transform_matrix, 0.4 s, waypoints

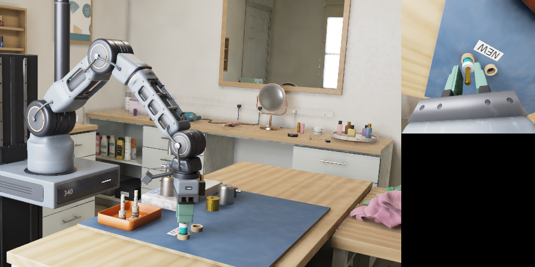R 574 -43 70, 0 0 -100, -61 79 0, 26. Base. Camera 1169 -1076 470, -47 87 -15, 87 48 5
matrix: -0.792 -0.611 -0.003 0.574 -0.611 0.792 -0.001 -0.043 0.003 0.001 -1.000 0.070; gripper: 0.026
base: 0.000 0.000 0.000

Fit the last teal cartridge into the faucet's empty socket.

matrix: -0.787 -0.617 0.008 0.574 -0.617 0.787 0.002 -0.043 -0.008 -0.003 -1.000 0.068; gripper: 0.000
base: 0.000 0.000 0.001
